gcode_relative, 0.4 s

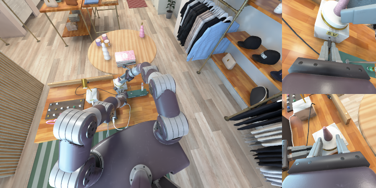R 626 -110 902, 32 68 -66, 91 -42 0, 45. L 537 -78 842, 75 -19 -63, -8 -98 19, 12. Base. Camera 1 -28 1666, 47 -20 -86, -40 -92 0

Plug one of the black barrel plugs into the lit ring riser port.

T1 G91 G1 X-0.1 Y0.5 Z-0.5
T2 G91 G1 X2.7 Y-1.1 Z2.4 A0.5 B-0.3 C0.0 S0.0
